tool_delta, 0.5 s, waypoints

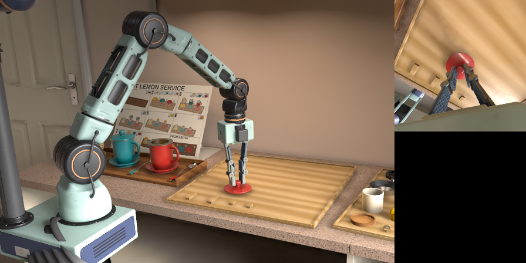R 90 560 1468, -1 100 -1, 92 1 39, 21. Base. Camera 1411, -2 27 96, 100 6 0

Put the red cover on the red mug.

R625438401500500500497 B500500500
